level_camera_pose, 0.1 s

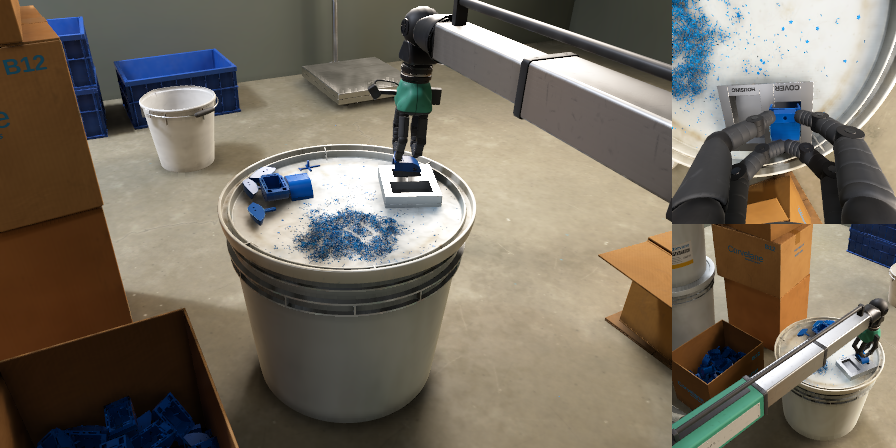R 141 485 1060, -6 100 -5, -2 5 100, 20, tips 18 -16 146, 18 19 146, -18 5 142, -18 -5 142. Camera 966, -1 53 85, 100 1 0
R535621515494600495498505600020t500500500i500500500m500500500r500500500

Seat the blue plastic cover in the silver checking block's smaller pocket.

R536621516494600495495505600005t500523489i500466483m500481489r500519489
